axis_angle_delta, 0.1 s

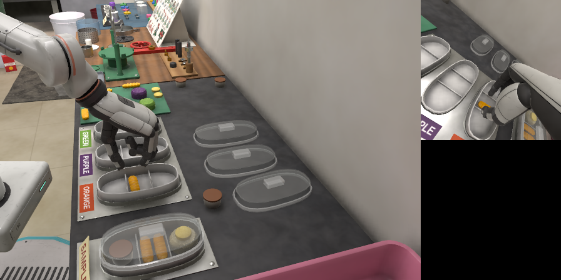R 490 -16 68, -8 -3 -100, 94 34 -9, 17, tips 21 38 176, 21 94 178, 9 61 104, -14 58 93, -31 56 82. Base. Camera 666 -704 563, 1 84 -54, 100 -1 1

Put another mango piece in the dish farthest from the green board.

position: -0.9 5.0 0.6; rotation: 0.05 -0.02 1.00 8.0; gripper: 1.9; thumb: 0.0 -0.1 0.0; index: -0.1 0.1 0.0; middle: -0.1 0.1 0.1; ring: 0.0 0.0 0.0; little: 0.0 0.0 0.1
base: 0.0 0.0 0.0
